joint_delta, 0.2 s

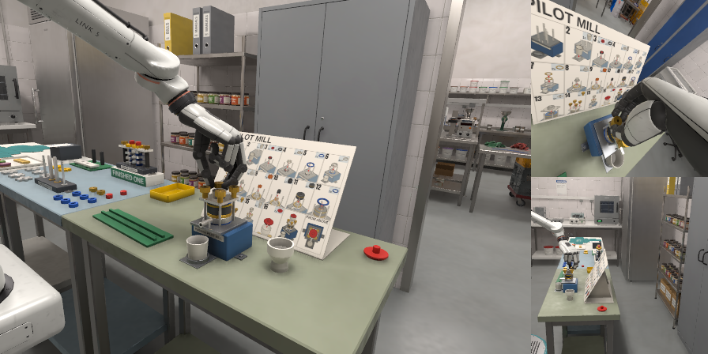R joints 5 -7 124 -51 48 56, 545 -119 167, 0 0 -100, 66 -75 0, 16, tips 21 48 176, 34 85 178, 9 85 177, -14 60 80, -31 60 73. Torso joints 514. Base. Camera 3 -631 371, 80 55 -25, 57 -82 5

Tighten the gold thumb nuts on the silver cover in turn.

R507496505517479472502t500499500i499501500m500502500r500499500l501500500 B500500500
